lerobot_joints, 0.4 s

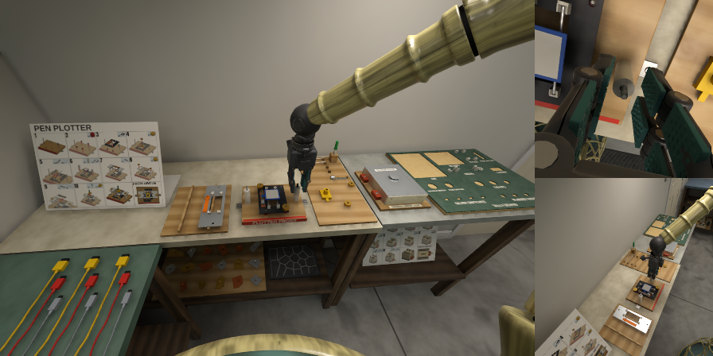R joints 144 23 30 114 -47 -51 47, 661 -136 92, 0 0 -100, 3 -100 0, 29. Torso joints 529. Base. Head -3 39. Camera 135 -5 549, 78 -4 -63, -5 -100 0
{"j1.pos": 143.5, "j2.pos": 23.0, "j3.pos": 29.8, "j4.pos": 114.4, "j5.pos": -47.2, "j6.pos": -50.6, "j7.pos": 46.9, "grip.pos": 26, "t1.pos": 529.2, "forward.pos": 0.0, "left.pos": 0.0, "turn_left.pos": 0.0, "pan.pos": -2.9, "tilt.pos": 38.9}

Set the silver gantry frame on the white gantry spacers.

{"j1.pos": 143.9, "j2.pos": 23.0, "j3.pos": 30.0, "j4.pos": 114.3, "j5.pos": -46.7, "j6.pos": -51.2, "j7.pos": 46.5, "grip.pos": 26, "t1.pos": 529.2, "forward.pos": 0.0, "left.pos": 0.1, "turn_left.pos": 0.0, "pan.pos": -2.8, "tilt.pos": 39.0}
